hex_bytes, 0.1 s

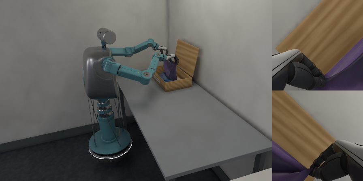R 315 722 1976, 56 81 17, 78 -58 23, 0, tips 14 42 124, 21 50 125, 2 46 125. L 243 732 2217, 23 97 6, -94 24 -25, 0, tips 15 -40 126, 21 -51 126, 2 -49 125. Base. Camera 963, -4 44 90, 100 8 0

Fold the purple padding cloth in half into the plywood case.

7FC791806817800802FFF8008008008008008008008008007FD8618357C07F0802FF9800800800800800800800800800800800800
